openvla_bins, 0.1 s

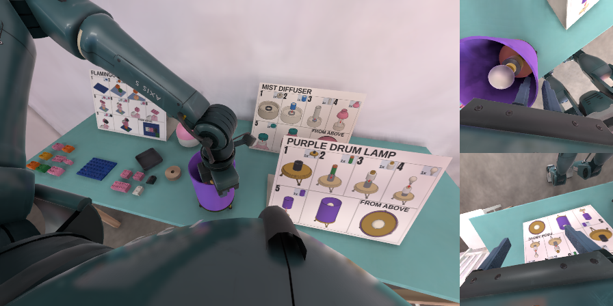R 419 93 208, 0 66 75, -97 -18 16, 110. L -24 94 423, -1 66 75, 40 69 -60, 24. Base. Head 14 49. Camera 573, 0 -66 -75

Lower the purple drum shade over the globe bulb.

128 128 128 128 128 128 255 128 126 126 128 128 128 56 128 128 128 128 128
